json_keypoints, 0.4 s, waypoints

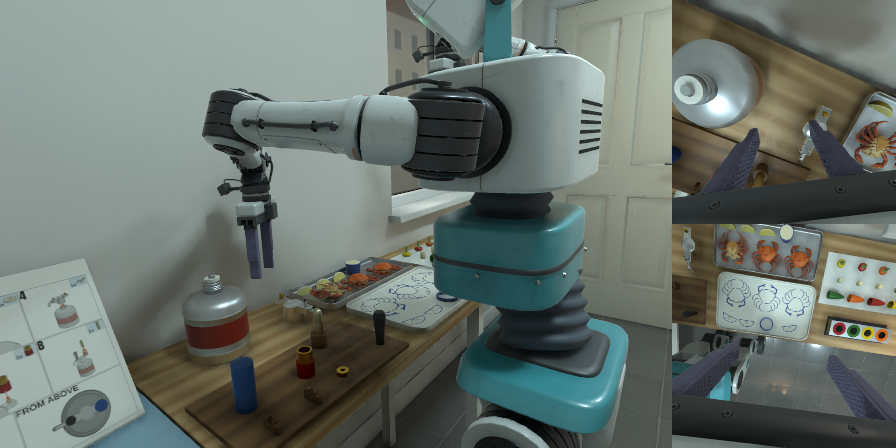R 330 -370 482, 0 0 -100, 0 -100 0, 128. L 573 122 163, 0 0 -100, 51 -86 0, 72. Base. Camera -166 671 441, 65 -73 -20, -75 -66 -6
{"right": {"points": [329.3, -369.7, 602.5, 329.5, -295.5, 482.6, 329.6, -443.5, 482.4]}, "left": {"points": [573.3, 121.7, 282.5, 596.7, 82.4, 162.3, 549.6, 161.8, 162.7]}, "base": [0.0, 0.0, 0.000]}

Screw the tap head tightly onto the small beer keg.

{"right": {"points": [329.3, -370.0, 602.4, 329.5, -295.7, 482.5, 329.6, -443.7, 482.2]}, "left": {"points": [563.4, 44.3, 217.6, 578.6, 0.2, 97.8, 548.8, 87.6, 97.4]}, "base": [-0.1, 0.0, 0.000]}
